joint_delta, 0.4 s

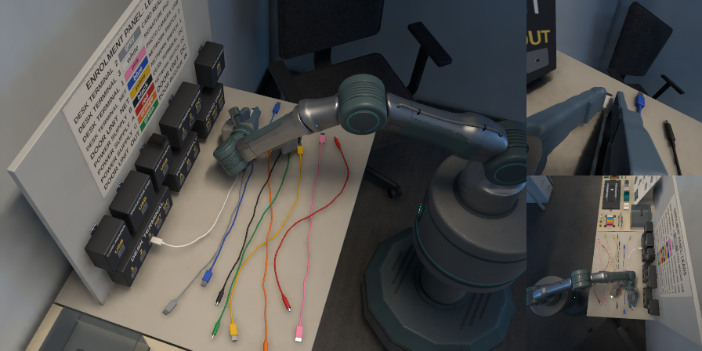R joints -28 62 69 112 -84 124, 709 97 19, 28 -89 -35, -93 -34 12, 15. Torso joints 23. Base. Camera 117 1003 1254, 30 -48 -82, -86 -52 -1

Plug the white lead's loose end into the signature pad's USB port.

R499476519495504493485 B500500500
